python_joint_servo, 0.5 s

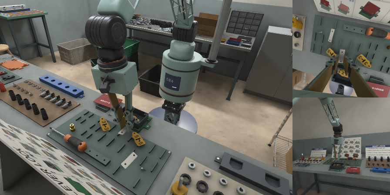R joints -5 42 92 9 50 -8, 841 107 921, -7 12 -99, 10 -99 -13, 21. Torso joints 69. Base. Camera 1242 420 1386, -72 -41 -56, -52 85 5
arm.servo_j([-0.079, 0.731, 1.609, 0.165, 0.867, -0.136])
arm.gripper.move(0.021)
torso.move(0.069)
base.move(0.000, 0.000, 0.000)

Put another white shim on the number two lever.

arm.servo_j([-0.058, 0.673, 1.729, 0.217, 0.788, 0.570])
arm.gripper.move(0.017)
